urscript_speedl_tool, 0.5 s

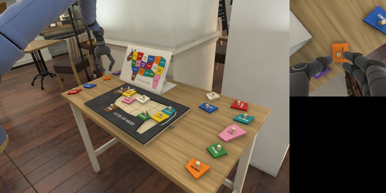R -330 453 1256, 1 100 -2, -100 1 -5, 24, tips 0 -24 177, 15 23 178, -15 22 178. Base. Camera 529, -5 49 87, 100 10 0

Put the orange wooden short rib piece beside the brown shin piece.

speedl(in_tool([-0.009, 0.005, 0.031, 0.00, 0.00, -0.01]), a=5)
rq_move(214)
set_thumb([0.000, 0.000, 0.000])
set_index([0.000, 0.000, 0.000])
set_middle([0.000, 0.000, 0.000])
set_base([0.000, 0.000, 0.000])
